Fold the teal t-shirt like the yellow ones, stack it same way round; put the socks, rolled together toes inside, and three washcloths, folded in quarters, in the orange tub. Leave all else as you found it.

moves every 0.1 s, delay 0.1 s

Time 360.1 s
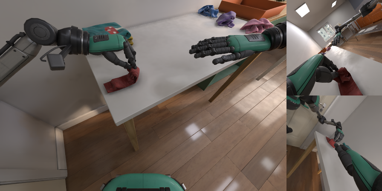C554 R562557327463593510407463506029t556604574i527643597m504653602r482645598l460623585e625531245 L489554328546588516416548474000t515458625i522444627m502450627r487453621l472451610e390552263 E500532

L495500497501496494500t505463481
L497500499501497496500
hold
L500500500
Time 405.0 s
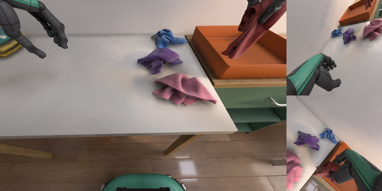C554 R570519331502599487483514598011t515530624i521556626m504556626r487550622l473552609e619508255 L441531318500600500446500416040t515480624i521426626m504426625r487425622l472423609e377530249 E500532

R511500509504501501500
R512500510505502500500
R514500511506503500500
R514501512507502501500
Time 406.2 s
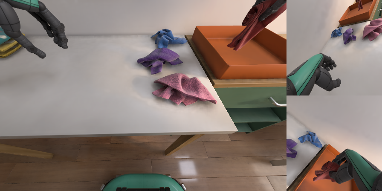C554 R586522348499599514493486599011t515530624i521556626m504556626r487550622l473552609e622515249 L441531318500600500446500416040t515480624i521426626m504426625r487425622l472423609e377530249 E500532

R506512519509502500500
R505515520510502500500
R504517519510502500500
R504519516510502500500
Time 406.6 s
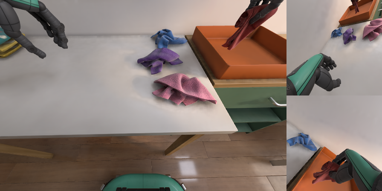C554 R589527357499596527496473596011t515530624i521556626m504556626r487550622l473552609e623518248 L441531318500600500446500416040t515480624i521426626m504426625r487425622l472423609e377530249 E500532

R503520512509502501500
R501521506507502501500
R500521501505501500500
R500522498503500500500
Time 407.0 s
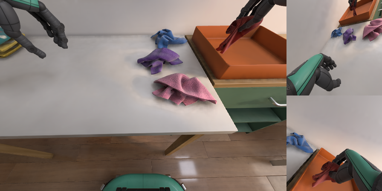C554 R590535363499592539499461592011t515530624i521556626m504556626r487550622l473552609e624521246 L441531318500600500446500416040t515480624i521426626m504426625r487425622l472423609e377530249 E500532

R500521497502500500500
R501518496499501500500e502500495
R500516495497500500500
R500513493495500500500
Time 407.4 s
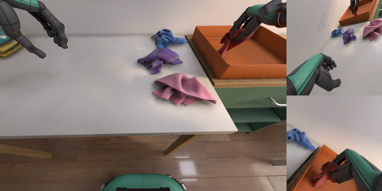C554 R590544362500591541499459591011t515530624i521556626m504556626r487550622l473552609e626523243 L441531318500600500446500416040t515480624i521426626m504426625r487425622l472423609e377530249 E500532

R500512490493500500500
R500509489493500500500
R500507488494500500500
R500506489495500500500
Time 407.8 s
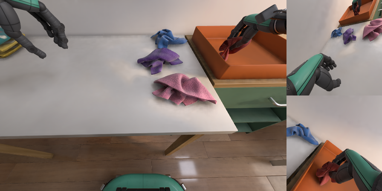C554 R590549358500594534499466594011t515530624i521556626m504556626r487550622l473552609e626523242 L441532318500600500446500416040t515480624i521426626m504426625r487425622l472423609e377530249 E500532

R500505490496500500500
hold
R500500498
hold
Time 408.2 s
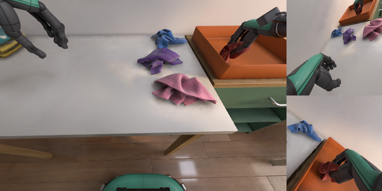C554 R590552354500596528499472596011t515530624i521556626m504556626r487550622l473552609e626524240 L441531318500600500446500416040t515480624i521426626m504426625r487425622l472423609e377530249 E500532

hold
R500500498497500500500
R500501495494500500500
R500502494493500500500
R500502494492500500500
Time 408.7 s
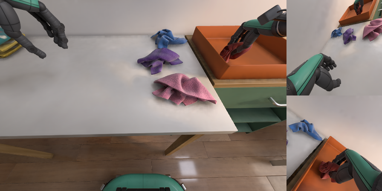C554 R590552353500597523499477597011t515530624i521556626m504556626r487550622l473552609e626523241 L441531318500600500446500416040t515480624i521426626m504426625r487425622l472423609e377530249 E500532

R499502494491499500500
R499502493490499500500
R500502493490500499500
R500502493489500499500
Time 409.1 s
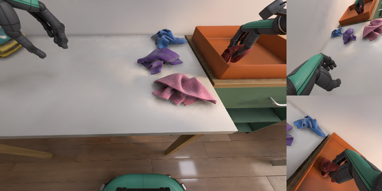C554 R590554350499599513499487599011t515530624i521556626m504556626r487550622l473552609e625522244 L441531318500600500446500416040t515480624i521426626m504426625r487425622l472423609e377530249 E500532

R499502494488500500500
R500502494488500500500
R500502494488500500500
R500502494488500500500
